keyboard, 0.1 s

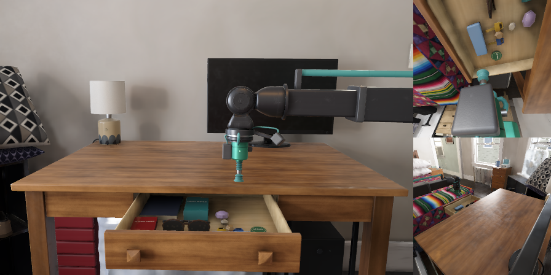R 80 237 749, -1 100 -8, 7 8 99, 40. Camera 395, 0 17 99, 100 -1 0

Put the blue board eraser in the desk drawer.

esc
